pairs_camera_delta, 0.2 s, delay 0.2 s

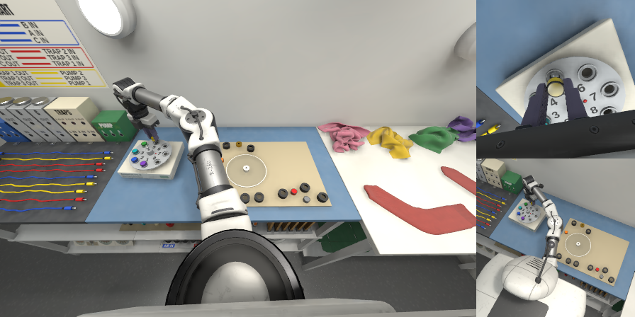R -393 -101 737, 1 65 76, 93 27 -24, 24. Base. Head -2 50. Camera 600, 0 -64 -76

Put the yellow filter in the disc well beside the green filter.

position x=+0 y=+4 z=+6 rotation rx=+0.2 ry=-0.1 rz=+0.0 grip=-5 | head pan=+0.1 tilt=-0.1
